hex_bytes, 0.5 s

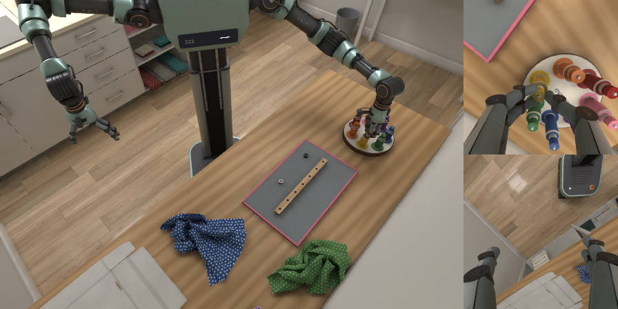R -513 785 685, 0 100 0, 99 0 16, 126, tips 0 -75 146, 12 74 147, -12 74 147. L 545 949 830, 0 100 0, 6 0 100, 9, tips 0 13 145, 12 -13 146, -12 -13 146. Base. Camera 1056, -3 80 61, 100 3 0

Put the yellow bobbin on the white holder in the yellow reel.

800800800800800800000800800800800800800800800800804800812800800800DD180089282880078D81B80078481D800800800
